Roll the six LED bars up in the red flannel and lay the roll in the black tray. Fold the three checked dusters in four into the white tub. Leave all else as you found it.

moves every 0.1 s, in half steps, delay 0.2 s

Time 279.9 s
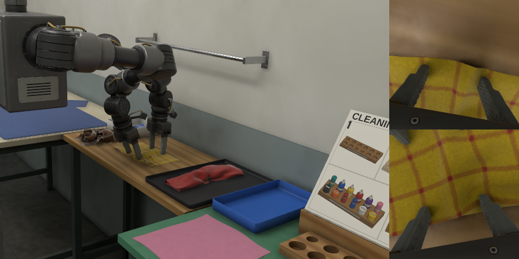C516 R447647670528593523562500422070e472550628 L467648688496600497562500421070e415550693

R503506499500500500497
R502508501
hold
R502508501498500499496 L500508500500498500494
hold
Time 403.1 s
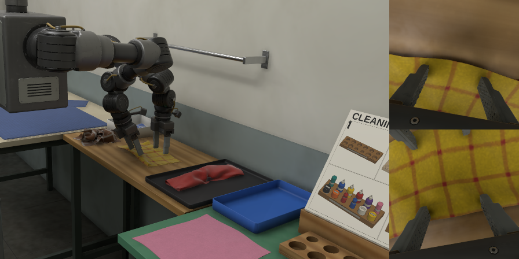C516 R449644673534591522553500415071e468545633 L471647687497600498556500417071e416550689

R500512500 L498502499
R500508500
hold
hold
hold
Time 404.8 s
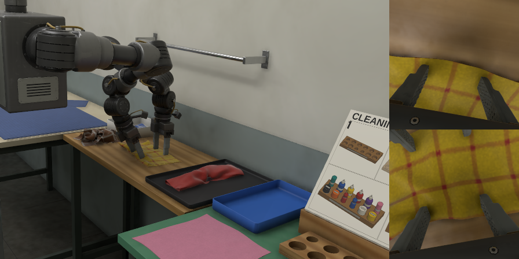C516 R450647673535591522553500415068e467547633 L471648687497600499556500417070e416552687

R503506499
hold
R504508499498500499494 L500508500500500500493
hold
R503506499498500499497
hold
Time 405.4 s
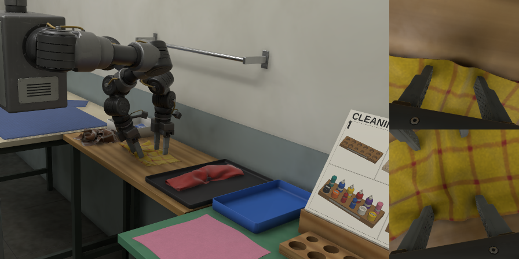C516 R450647673535591523553501415060e468547632 L471648687498600499556500417059e416552688

R503508499497500501495 L498510499499500502493
hold
L498508499
hold
R503508499498500499493 L497508501500500500493
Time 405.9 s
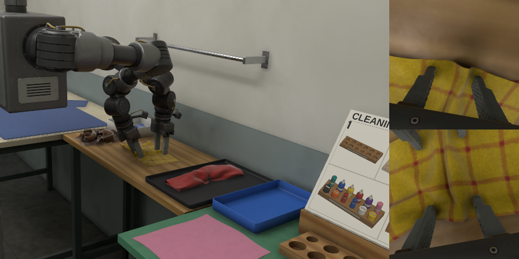C516 R450647673534591523553501415052e468547632 L471648687497600499556500417052e416552687

hold
L499510502
L500508500499500502500
R503508499496500499494 L500508500499500502494
hold
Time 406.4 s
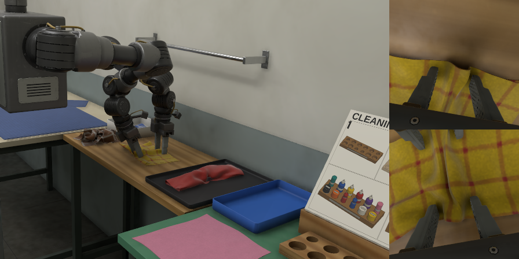C516 R450647673534591523553501415046e468547632 L471648687498600499556500417045e416552688

R503508499498500499497 L499510502500500500497
hold
R503508497497500501496 L499508502499500502496
hold
R503508499498500499497 L500510500499500502497
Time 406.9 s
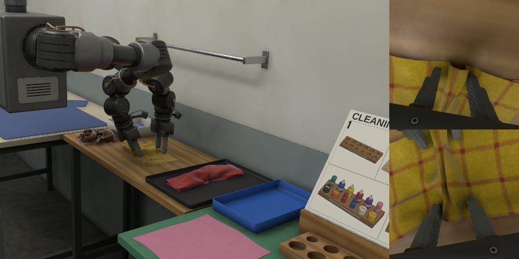C516 R450647673535591523553501415034e468547632 L471648687497600499556500417033e416552687

hold
R503508499498498499495 L498508499500500500496
R503508499
L497508501500500500497
L499510502
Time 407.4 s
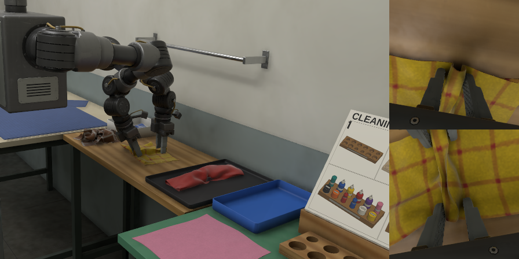C516 R450647673534591523554501416026e468547632 L471648687497600499556500417027e416552687

R503508499498500499493 L499510502499500502496
hold
L498508499499500502497
hold
R503508499497500501493 L500510500500500500495
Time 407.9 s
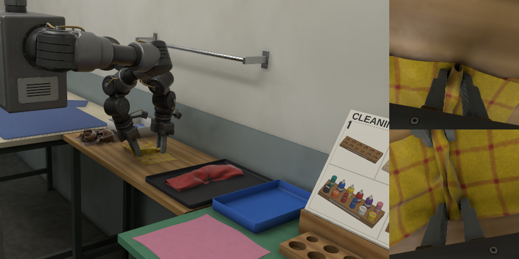C516 R450647673535591523554501416020e468547632 L471648687497600499556500417018e416552687

hold
hold
L499508502
R503508499498500499494 L497508501499500502494
hold
L500510500
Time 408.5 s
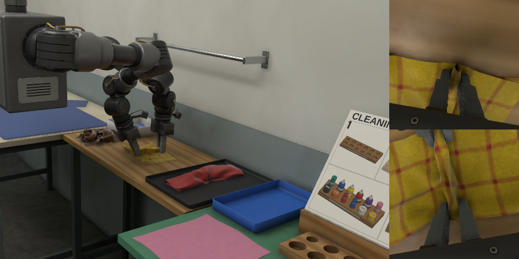C516 R450647673534591522554500416009e468547632 L471648687497600499556500417008e416552687

hold
hold
hold
L498508499
hold
L499510502500500500495
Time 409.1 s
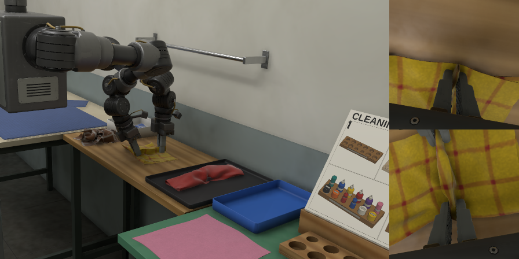C516 R450647673535591522554500416009e468547632 L471648687497600499556501417007e416552687

hold
hold
L497508501
hold
R503510499
